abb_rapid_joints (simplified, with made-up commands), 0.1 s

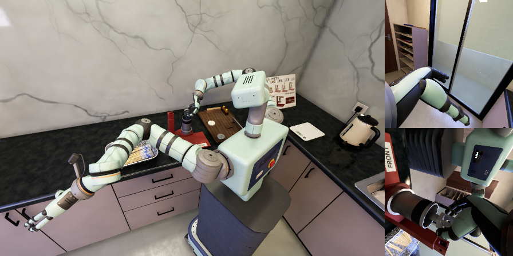R joints 114 55 -111 89 -16 71 -9, 478 -30 270, 28 76 -59, -95 31 -5, 37, tips 13 15 105, 18 64 106, 3 64 106. L joints 98 33 87 119 -28 -82 29, 243 709 396, 67 47 -57, 58 -82 0, 81, tips 13 10 103, 18 -89 104, 3 -90 105. Torso joints 262. Base. Camera -205 583 918, 55 -53 -64, -67 -74 5
T_ROB_R: MoveAbsJ [113.5,55.2,-111.4,89.1,-16.3,71.3,-8.9], v10, fine, tool0;
T_ROB_R: g_MoveTo 37.0;
T_ROB_R: Set_thumb [12.8,14.5,104.5];
T_ROB_R: Set_index [18.0,64.1,105.6];
T_ROB_R: Set_middle [2.9,64.1,105.7];
T_ROB_L: MoveAbsJ [98.0,33.1,86.7,119.4,-28.5,-81.5,29.3], v10, fine, tool0;
T_ROB_L: g_MoveTo 80.6;
T_ROB_L: Set_thumb [12.7,10.3,103.3];
T_ROB_L: Set_index [17.8,-89.0,104.3];
T_ROB_L: Set_middle [3.4,-89.5,105.3];
Set_torso [262.4];
Set_base [0.0,0.0,0.0];

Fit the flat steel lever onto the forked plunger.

T_ROB_R: MoveAbsJ [114.9,57.2,-111.4,89.4,-17.9,74.7,-9.2], v80, fine, tool0;
T_ROB_R: g_MoveTo 40.0;
T_ROB_R: Set_thumb [12.8,12.6,104.5];
T_ROB_R: Set_index [18.0,65.7,105.6];
T_ROB_R: Set_middle [2.9,65.6,105.6];
Set_base [0.0,-0.1,0.0];
